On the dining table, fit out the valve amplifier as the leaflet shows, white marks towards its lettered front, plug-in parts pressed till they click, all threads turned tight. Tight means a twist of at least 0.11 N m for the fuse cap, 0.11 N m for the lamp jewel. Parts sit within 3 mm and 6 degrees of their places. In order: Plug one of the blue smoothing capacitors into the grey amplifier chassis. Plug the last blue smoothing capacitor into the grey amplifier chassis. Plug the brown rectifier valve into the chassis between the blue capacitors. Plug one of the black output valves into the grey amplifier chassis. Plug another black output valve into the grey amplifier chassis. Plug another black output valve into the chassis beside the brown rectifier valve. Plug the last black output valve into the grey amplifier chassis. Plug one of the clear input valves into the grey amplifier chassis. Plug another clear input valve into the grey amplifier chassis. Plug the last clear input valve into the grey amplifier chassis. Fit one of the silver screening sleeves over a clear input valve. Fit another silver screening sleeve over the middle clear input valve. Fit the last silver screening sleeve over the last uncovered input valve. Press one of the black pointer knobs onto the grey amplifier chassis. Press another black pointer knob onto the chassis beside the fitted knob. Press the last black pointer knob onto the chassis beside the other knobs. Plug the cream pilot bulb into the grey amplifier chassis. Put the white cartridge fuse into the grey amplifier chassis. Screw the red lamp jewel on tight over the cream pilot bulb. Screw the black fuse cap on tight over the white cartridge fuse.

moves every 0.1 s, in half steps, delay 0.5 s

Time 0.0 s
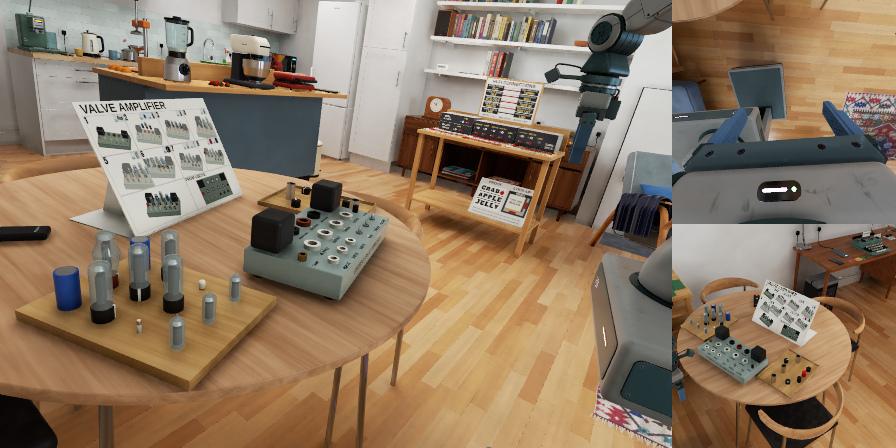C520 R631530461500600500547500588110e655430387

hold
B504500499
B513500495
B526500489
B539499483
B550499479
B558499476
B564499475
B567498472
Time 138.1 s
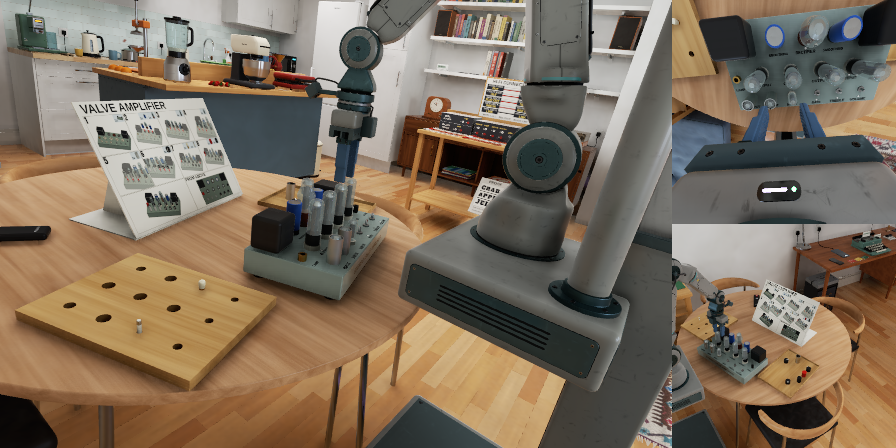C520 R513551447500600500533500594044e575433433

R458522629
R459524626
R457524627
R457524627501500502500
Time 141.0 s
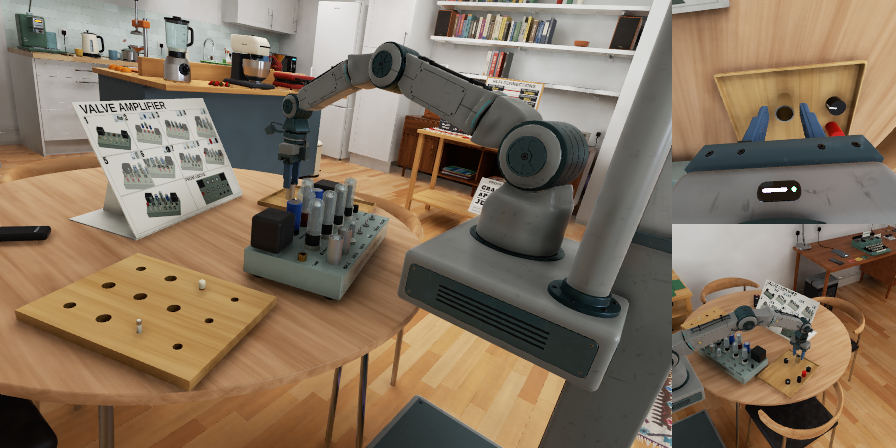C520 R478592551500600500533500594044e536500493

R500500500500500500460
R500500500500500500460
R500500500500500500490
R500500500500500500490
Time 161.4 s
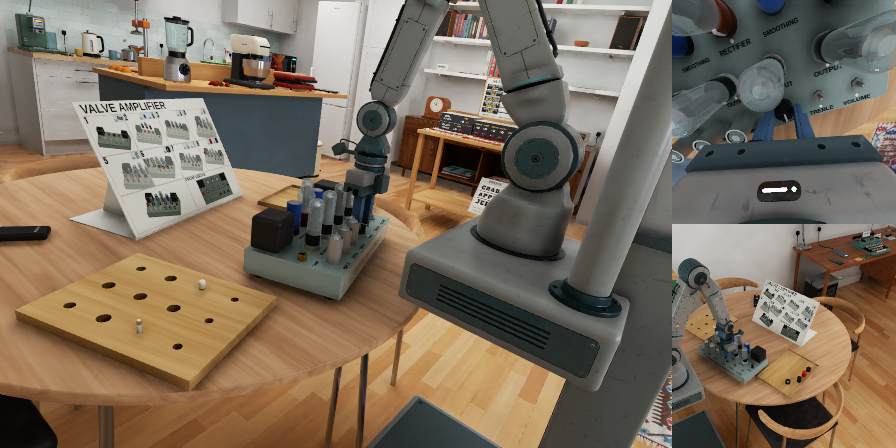C520 R527582462500600500556500583026e557442450

hold
R500500500
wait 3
R500500500500500500511
hold
hold
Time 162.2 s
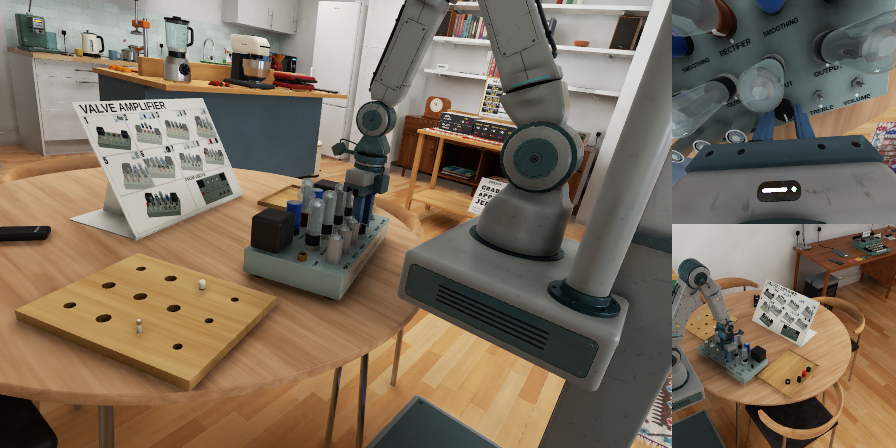C520 R527582462500600500556500583026e557442450

hold
hold
hold
R500486500
R500470500
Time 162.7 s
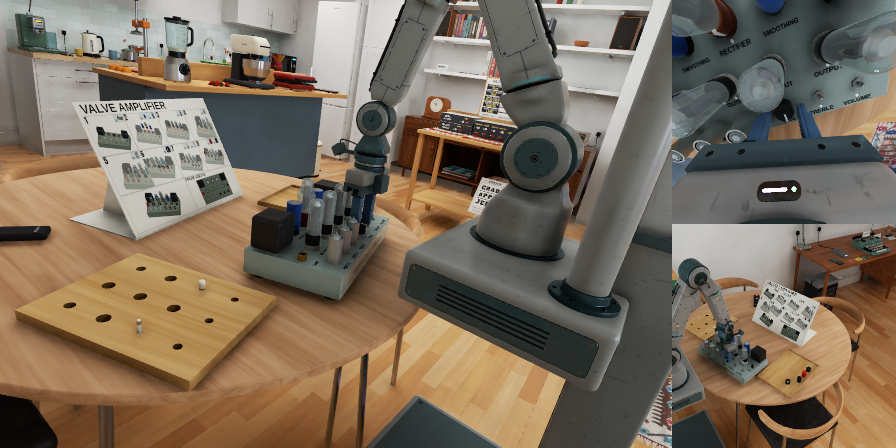C520 R527582462500600500556500583037e557442450

R500446503501498502500
R501426507500496500507
R500404523500492500500
R498394540500488500500
R494406571500484500500
R494432596499482498500
R494472619497482500500
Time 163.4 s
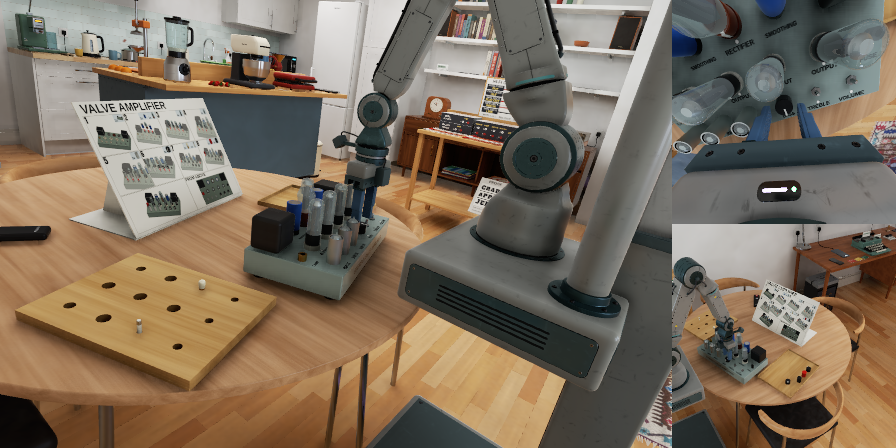C520 R527574463500600500555500584038e567437445

R494502629500480500500
R495522633500478500500
R494530632500478500500
R494534632501478502500
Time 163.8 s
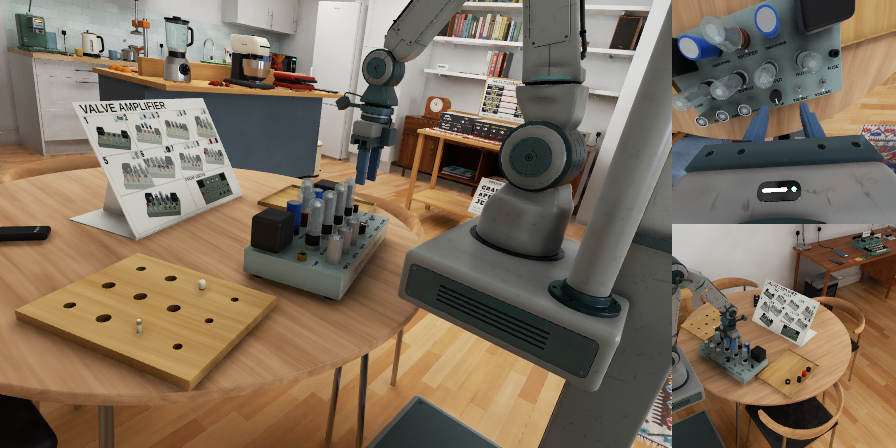C520 R526554473500600501547500588044e578433440

R494534632503478500500
R494536629503478500500
R493544627503480500500
R493560617501480502500
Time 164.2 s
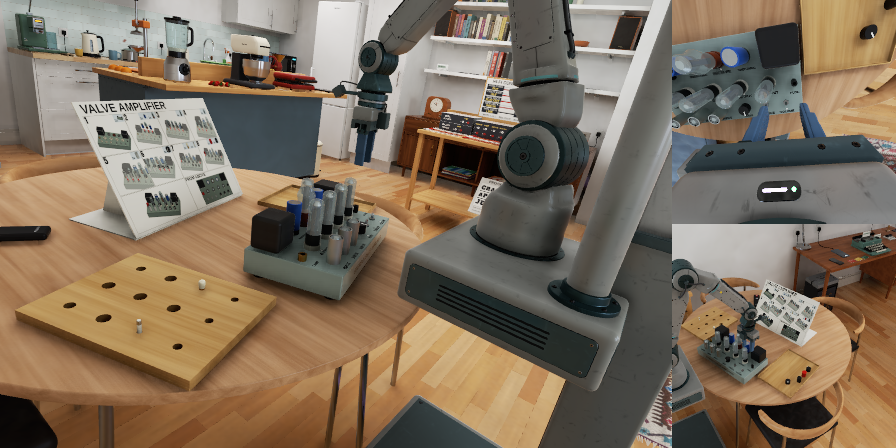C520 R525554496500600499536501593044e573437451

R494576606500482500500
R496592582500484500500
R496598559503488500500
R497590532503492500500
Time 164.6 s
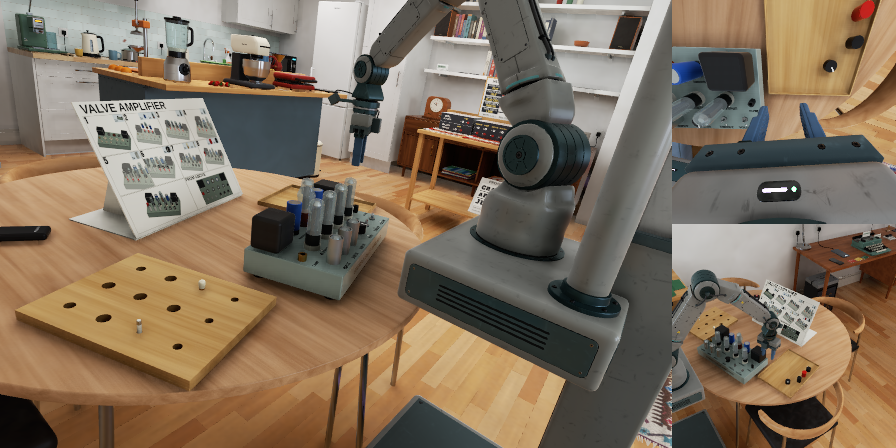C520 R524560523500600499520500598044e568447470

R498574517503494500500
R499552506
R498532501
hold
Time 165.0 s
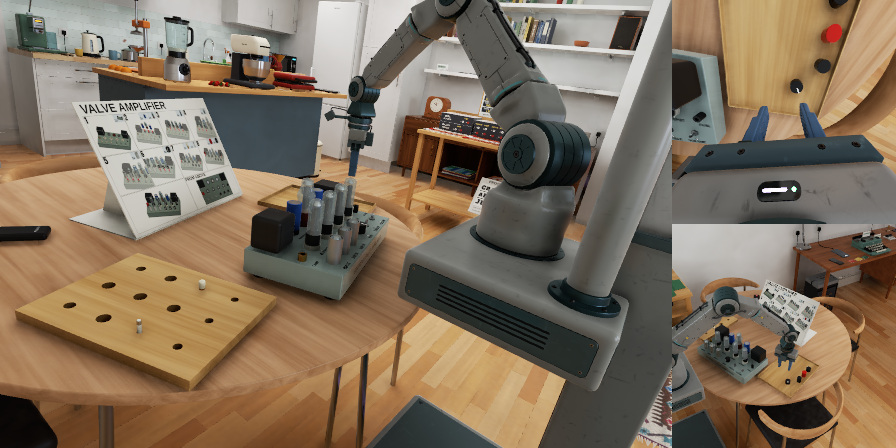C520 R523575544500600499508501600044e564463488

hold
R500500500
hold
hold
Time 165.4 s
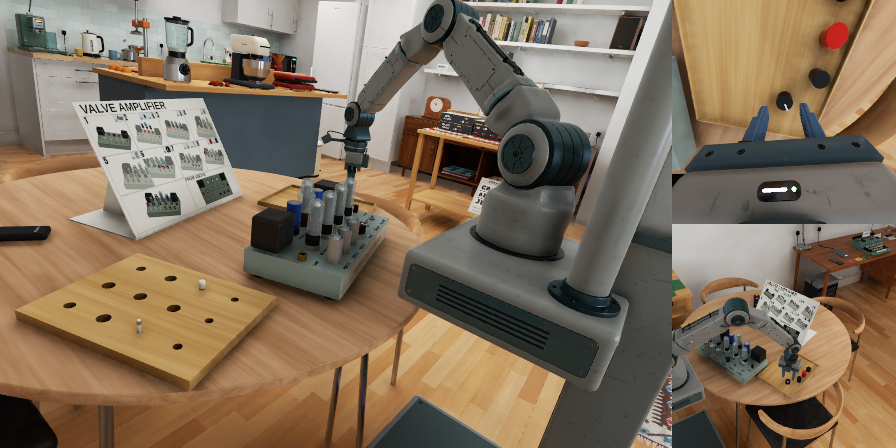C520 R523591549500600500503500600044e561474496

R498510501500498500500
R498520501
R498524501500498500500
R500520500
R500512500
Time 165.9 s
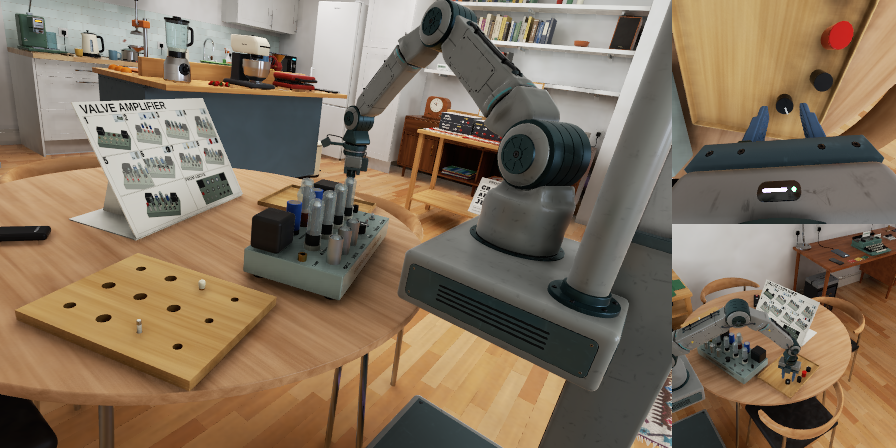C520 R523592549500600500503500600044e560474496

hold
hold
R502500499500500500460
R502500499500500500460
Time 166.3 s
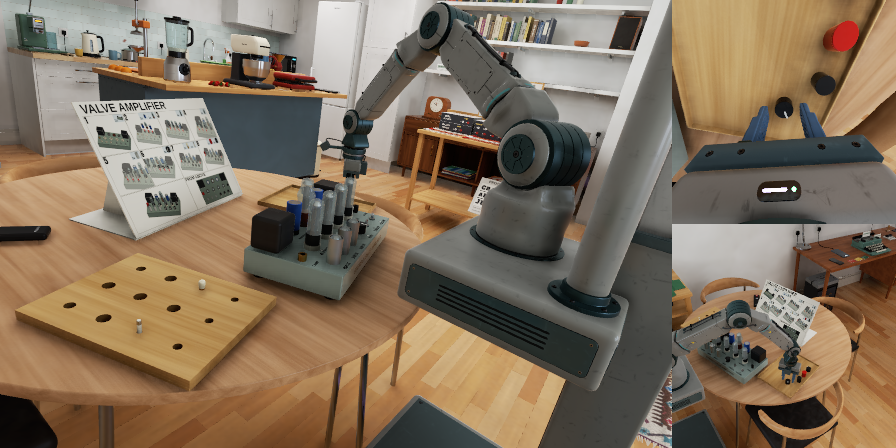C520 R522596549500600500502500600044e560477498

R500500500500500500473
hold
hold
hold
